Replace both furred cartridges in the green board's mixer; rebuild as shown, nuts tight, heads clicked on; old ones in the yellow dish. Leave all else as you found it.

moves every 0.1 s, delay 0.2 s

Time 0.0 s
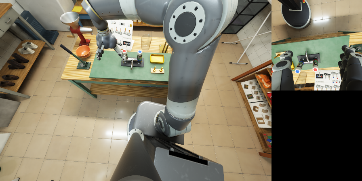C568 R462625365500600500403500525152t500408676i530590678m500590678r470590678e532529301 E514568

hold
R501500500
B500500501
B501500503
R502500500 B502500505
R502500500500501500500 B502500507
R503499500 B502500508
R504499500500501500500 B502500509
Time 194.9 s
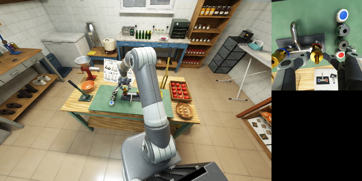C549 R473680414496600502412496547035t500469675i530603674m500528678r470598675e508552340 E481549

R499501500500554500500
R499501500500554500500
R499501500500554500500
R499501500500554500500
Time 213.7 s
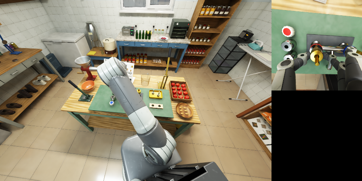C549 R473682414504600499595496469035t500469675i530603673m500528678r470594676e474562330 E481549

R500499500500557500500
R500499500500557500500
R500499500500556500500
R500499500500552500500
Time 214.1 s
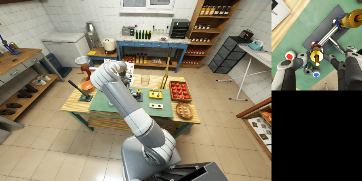C549 R473682414501600496537496407035t500469675i530603673m500528678r470594676e466569328 E481549

R500498500500533500500
hold
R502499499
hold
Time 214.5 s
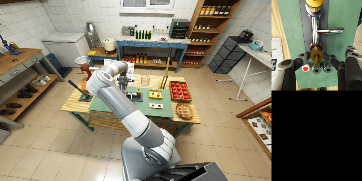C549 R473682414499600496477496403035t500469675i530603673m500528678r470594676e462573327 E481549

Rt500516495i500503498m500476491
Rt500505499i500501499m500492498
R501499499500500500500t500499500i500501500m500501500
R501498499t500498500m500502500
R501497500t500497500m500503500
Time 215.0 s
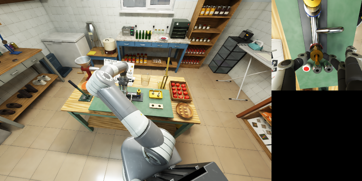C549 R473681414499600496478496403036t500469676i530602674m500528678r470594676e462573327 E481549

R500489500t500496500i500501499m500504500
R500480500500501500500t500488500i500511493m500513500r500513493
R500473500t500488500i500514490m500513500r500517491
R499470499500497499500t500490500i500516488r500522488
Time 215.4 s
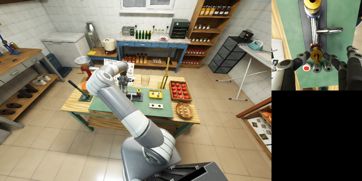C549 R473678414499600496478496403044t500465676i530604673m500532678r470594676e463571326 E481549

R494474498500478499500r500515491
R488482496500457500500i500509493r500512491
R485489495500448500500i500509492r500507494
R482492494499447500500i500508493r500508493
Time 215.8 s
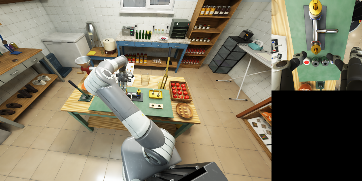C549 R472666413500600497501497400066t500454676i530616664m500544678r470618663e467563323 E481549

R480495493499447500500i500505496r500505496
R479496493500447500500i500505496r500503497
R479497492500447500500i500502498
R480498493500447500500i500501499
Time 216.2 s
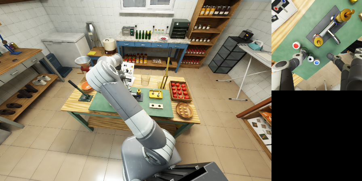C549 R464664410503600497574496433067t500454676i530623659m500544678r470624658e472556321 E481549

R480499493500447500500i500501499
R480501493500447500500
R480503493500448500500
R481506493499448500500
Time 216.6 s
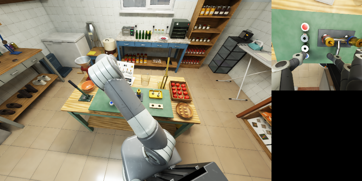C549 R454663407504600501599496510067t500454676i530623659m500544678r470624657e476552320 E481549

R482510494499447501500
R485513494500447501500
R487515495500447500500
R489517495500448500500
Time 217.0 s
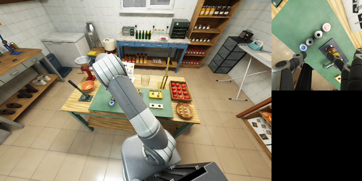C549 R446666405503600503561496579067t500454676i530623659m500544678r470624657e480551323 E481549

R491520497499448500500
R494521498499447500500
R495520499500447501500
R497520498500447501500
